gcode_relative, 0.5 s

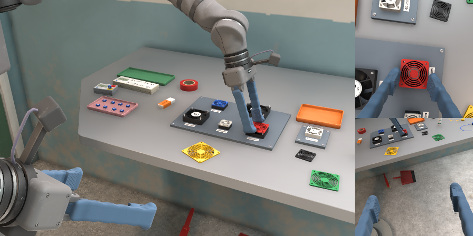R 546 -272 192, 31 75 -58, 93 -37 1, 124. L 713 277 38, 31 -10 -94, -27 -96 1, 49. Camera 747 -659 537, -22 86 -47, 97 24 -1

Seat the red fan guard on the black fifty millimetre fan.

T1 G91 G1 X0.0 Y-0.1 Z0.0
T2 G91 G1 X-0.2 Y-0.6 Z-3.0 A0.0 B0.0 C0.0 S39.9
